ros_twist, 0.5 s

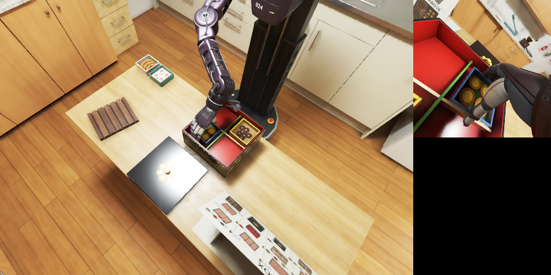R 602 113 104, -1 0 -100, 100 -3 -1, 81, tips 13 -15 102, 18 94 101, 4 93 103, -10 93 101, -23 87 86. Base. Camera 936 394 879, -35 -30 -89, -67 75 2

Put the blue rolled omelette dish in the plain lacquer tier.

twist: {linear: {x: 0.001, y: -0.006, z: 0.014}, angular: {x: -0.01, y: -0.27, z: 0.00}}
gripper: {position: 0.081}
thumb: {thumb_x: 0.000, thumb_y: 0.003, thumb_z: 0.000}
index: {index_x: 0.000, index_y: -0.007, index_z: 0.003}
middle: {middle_x: 0.000, middle_y: -0.005, middle_z: 0.002}
ring: {ring_x: 0.000, ring_y: -0.002, ring_z: 0.003}
little: {little_x: 0.000, little_y: 0.005, little_z: -0.001}
cmd_vel: {linear: {x: 0.000, y: 0.000}, angular: {z: 0.000}}
